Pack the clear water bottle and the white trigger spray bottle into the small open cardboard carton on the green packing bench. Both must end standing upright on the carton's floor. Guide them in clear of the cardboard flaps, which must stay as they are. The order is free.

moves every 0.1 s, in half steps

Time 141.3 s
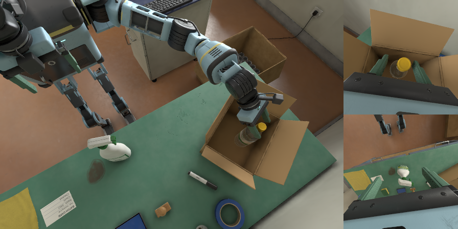C568 R421602313500600499585501552110e362582278 L581658295556571456438500421066e507631382

hold
hold
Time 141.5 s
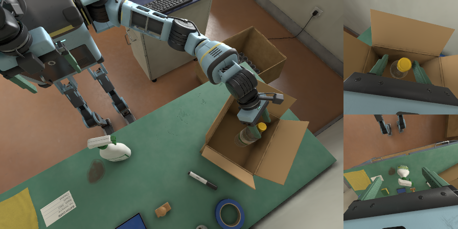C568 R421602313500600499585501552110e362582278 L581658295556571457438500421066e507631382

L496484502
L491464506
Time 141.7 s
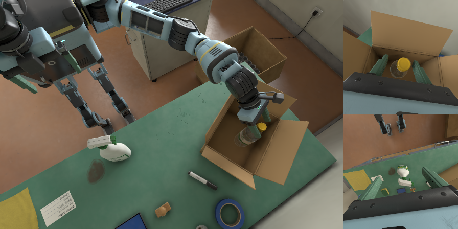C568 R421602312500600499585501552110e362582278 L581656295556571456438500421066e508631383

L481434512499500502500
L469410516499500506500
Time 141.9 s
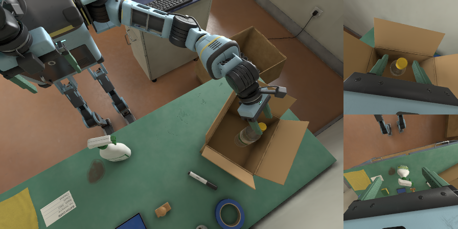C568 R421602313500600499585501552110e362582278 L578648297555571456438499421066e508629385

L449402514497498520500
L428408507495496532500
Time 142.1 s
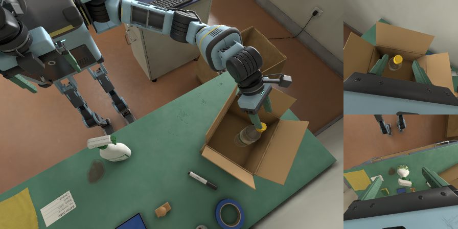C568 R421602313500600499585501552110e362582278 L572637298549575456440493421066e509625386

L404422500494492541500
L389440493495492546500
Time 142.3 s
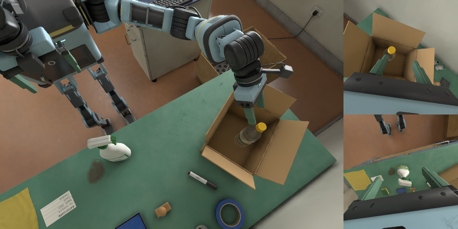C568 R421602313500600499585501552110e362582278 L564631298542579455443485419066e509621385

L377458486497490550500
L371474482500488554500
